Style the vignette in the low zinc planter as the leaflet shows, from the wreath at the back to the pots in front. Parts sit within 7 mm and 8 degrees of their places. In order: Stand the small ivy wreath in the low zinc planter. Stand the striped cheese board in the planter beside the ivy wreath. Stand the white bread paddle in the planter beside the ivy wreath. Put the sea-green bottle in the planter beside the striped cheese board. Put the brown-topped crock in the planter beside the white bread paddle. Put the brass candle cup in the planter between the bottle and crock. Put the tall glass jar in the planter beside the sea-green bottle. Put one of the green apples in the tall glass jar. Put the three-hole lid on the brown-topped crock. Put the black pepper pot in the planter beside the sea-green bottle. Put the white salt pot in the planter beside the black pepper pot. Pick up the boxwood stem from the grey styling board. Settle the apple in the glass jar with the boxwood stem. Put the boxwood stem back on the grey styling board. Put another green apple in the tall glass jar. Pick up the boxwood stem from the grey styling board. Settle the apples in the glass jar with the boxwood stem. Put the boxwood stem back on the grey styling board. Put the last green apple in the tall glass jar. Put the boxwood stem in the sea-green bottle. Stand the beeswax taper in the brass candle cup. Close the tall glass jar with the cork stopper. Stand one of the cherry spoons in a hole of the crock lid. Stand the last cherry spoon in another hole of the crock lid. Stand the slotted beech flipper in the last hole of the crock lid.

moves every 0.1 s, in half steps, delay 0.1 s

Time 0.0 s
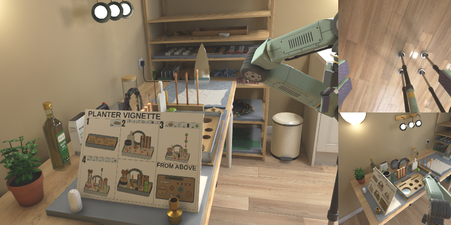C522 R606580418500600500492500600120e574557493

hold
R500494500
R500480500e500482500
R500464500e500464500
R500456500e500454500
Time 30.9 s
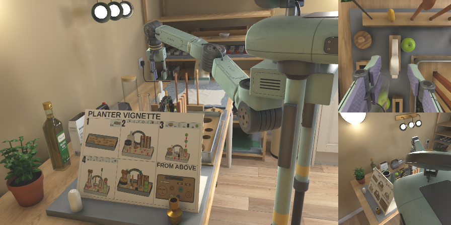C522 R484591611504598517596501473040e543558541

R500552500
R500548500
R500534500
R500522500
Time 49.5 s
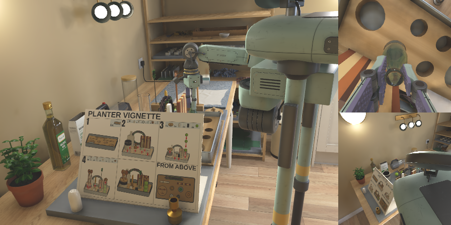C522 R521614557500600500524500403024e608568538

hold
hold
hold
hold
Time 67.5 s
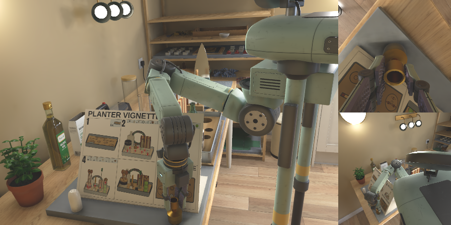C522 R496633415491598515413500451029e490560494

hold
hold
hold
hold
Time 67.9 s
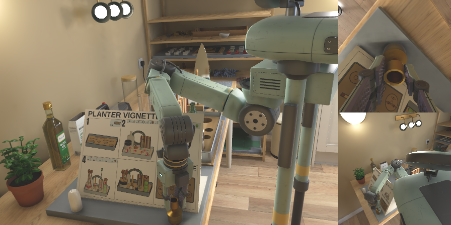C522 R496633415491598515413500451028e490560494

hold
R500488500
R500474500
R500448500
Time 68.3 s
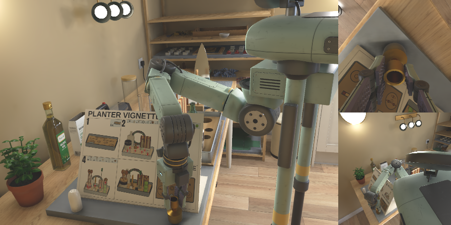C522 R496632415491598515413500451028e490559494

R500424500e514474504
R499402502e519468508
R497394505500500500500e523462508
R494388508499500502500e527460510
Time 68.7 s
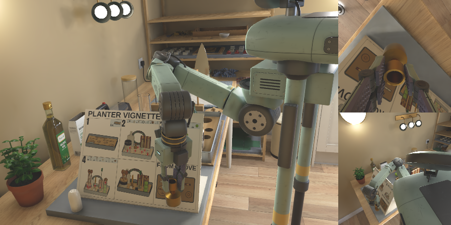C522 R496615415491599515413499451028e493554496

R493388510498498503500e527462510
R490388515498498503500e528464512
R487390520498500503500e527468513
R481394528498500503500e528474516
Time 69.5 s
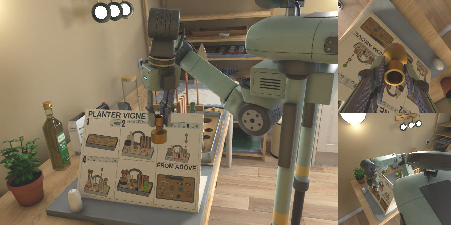C522 R489570426485598510414492450028e505542503

R452468581498500503500e538508551
R451480592499500504500e547510560
R457482601498500506500e555510562
R472482608e565510565
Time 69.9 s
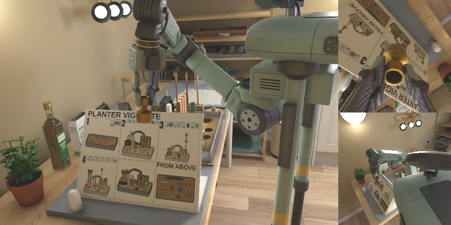C522 R479563444483598508414489450027e512544514

R489480608498500503500e573506560
R514476605e587500557
R536474601e597494552
R551476594e603492544
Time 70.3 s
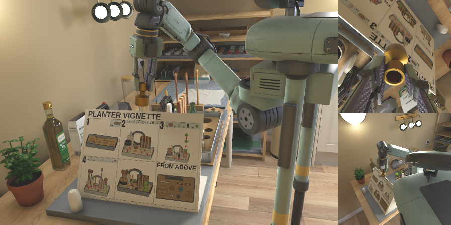C522 R478559467481598506414487450027e528546528

R559478592e612494538
R561484596e616498531
R560490597e616502524
R556496597502500497500e610504515
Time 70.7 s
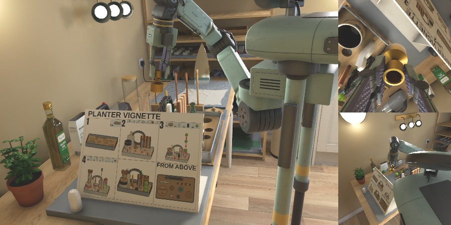C522 R490555487481598507414486450027e551545536

R554500600503500495500e610504508
R552502599503502495500e600506501
R550508598505502496500e597506495
R546526590505500496500e598502486
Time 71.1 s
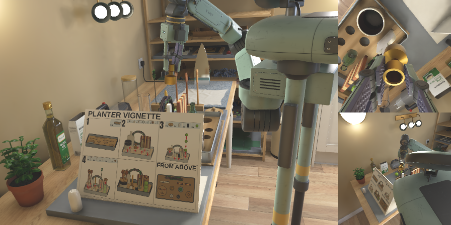C522 R501555508483598508414489451027e574546539

R540544581503500495500e596500477
R535566571503502495500e577520489
R528584559505502496500e564530494
R523600549505500496500e559530494
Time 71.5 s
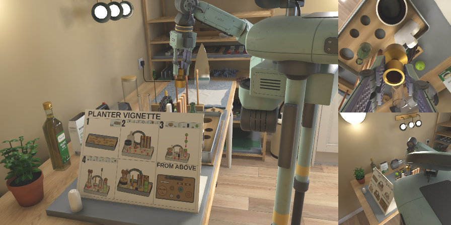C522 R509566525487598511413494451027e593549536

R519604537503500495500e547536498
R514608526503500495500
R508608520
R507608514504500498500
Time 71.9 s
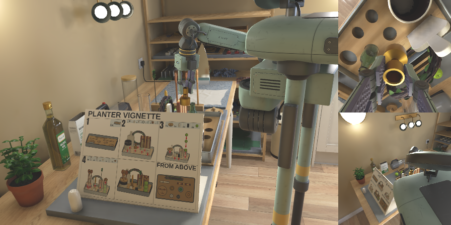C522 R513589532490599514413498450027e603557536

R508608510
R504596505501502498500
R502582504
R502562501501500498500
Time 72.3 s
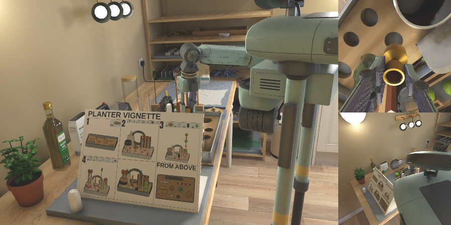C522 R514611534491599515413500451027e607567538

R502548501
R500534500
R500524500
hold
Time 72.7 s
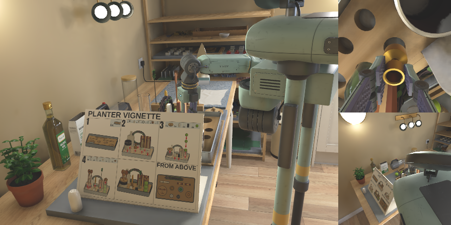C522 R514621535492598515413500451027e607572539

hold
R500498500
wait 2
R501508498
R502518497e505518503
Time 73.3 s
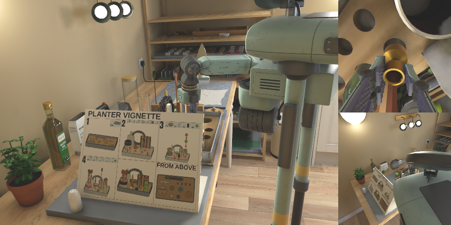C522 R514622535492598515413500451027e608572539

R502524497
R500526500
R500532500
R500534500
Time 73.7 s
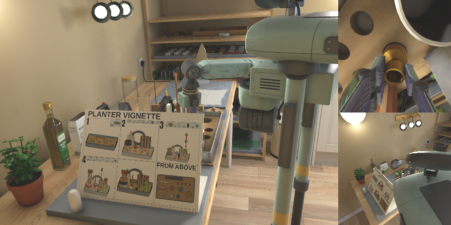C522 R514626534492598515413500451027e608575540

R500528500
R500518500
R500508500
hold
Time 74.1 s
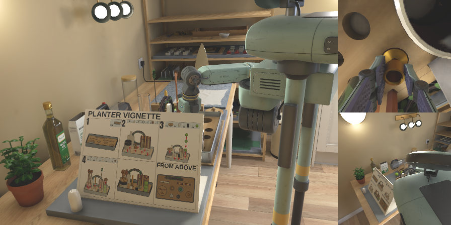C522 R514632534492598515413500451027e608578540

hold
R500506500499500502516
hold
R500504500500500500500
hold
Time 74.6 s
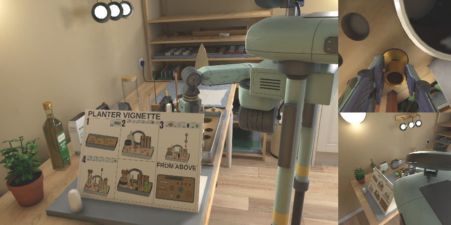C522 R514633534491598515413500451033e608579540

hold
hold
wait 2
R500488500
R500474500
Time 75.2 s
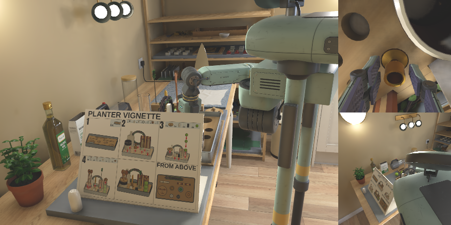C522 R514633534492598515413500451043e608578540

R500452500
R500432500500500500540
R498410503498498499540
R494398506497494498540
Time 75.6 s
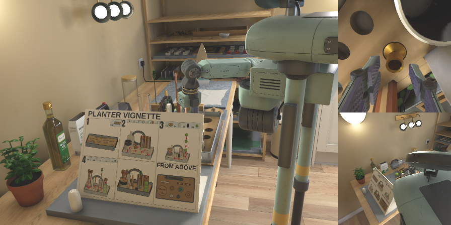C522 R514623534491598515413500451043e608574539

R488392511495492497539
R482394519495492497500
R471404529495492497500
R463420538495492497500
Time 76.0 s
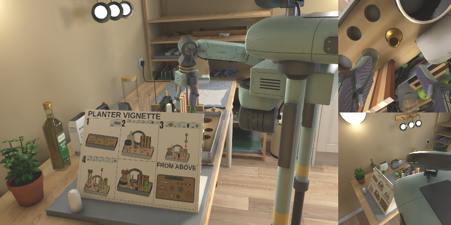C522 R512601537492599512415500447071e603563539

R454442548495492497500
R445464557497492498500e433488518
R436484564497492498500e426500521
R434496567497492498500
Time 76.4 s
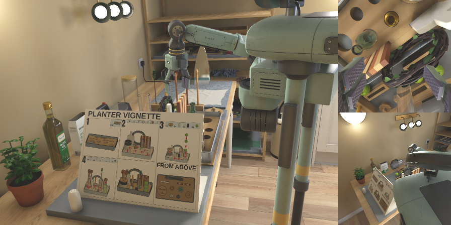C522 R502588546494599508419500442086e591557541

R439500563498494499500
R451502552499496497500
R462502540501496498500
R471502529500496500500
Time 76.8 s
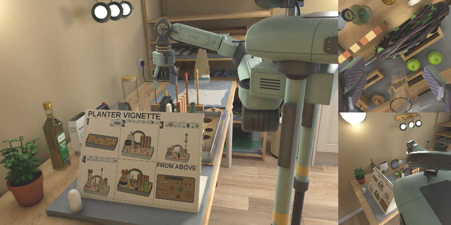C522 R490587559496600505421500438086e576557544

R476502525500496500500
R474502528
R460502543498496499500
R446502556497494498500
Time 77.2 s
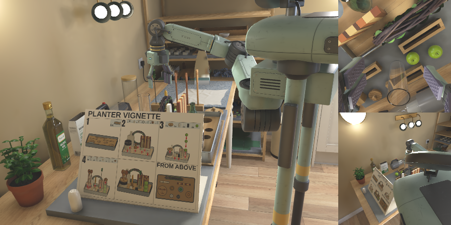C522 R484587565496600504423500436086e569557544

R434506567498492496500
R429510571498492496500
R438524562499494497500
R453536550500494500500
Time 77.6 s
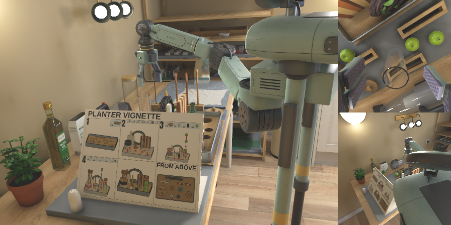C522 R471588578499600500426499432086e549558542

R468546534
R481546521503498499500
R491538511
R495522504
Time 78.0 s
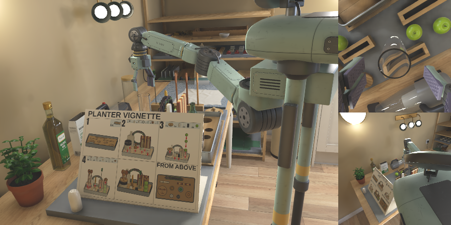C522 R464596585500600499429499430086e537562540

R499510502
R502504501
hold
hold
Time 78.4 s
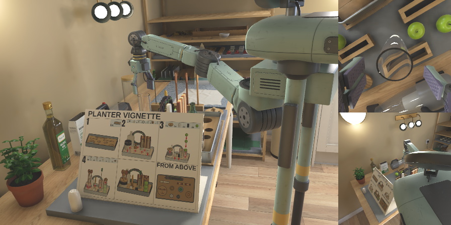C522 R463599586500600500429500430086e537564541

hold
R498510499
R498522499
R500538500500502500500
R500548500
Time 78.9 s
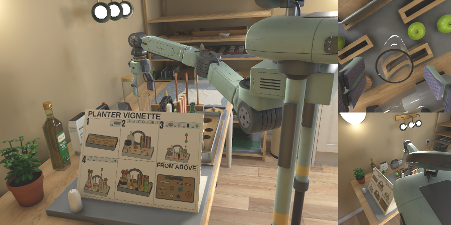C522 R463602586500600500429500430086e538565541

R500550500
R500546500
R500532500
R500520500
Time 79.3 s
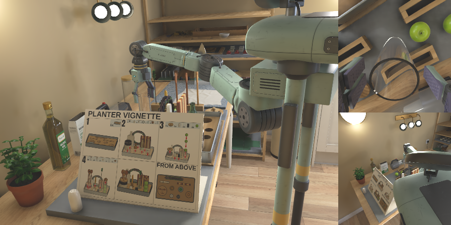C522 R463612586500600500428500431086e541570544

R500508500
hold
hold
R500500500500500500462
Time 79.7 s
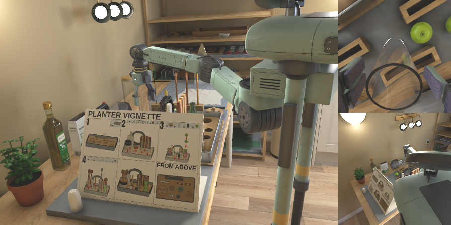C522 R463614586500600500428500431086e542571544

hold
hold
hold
hold
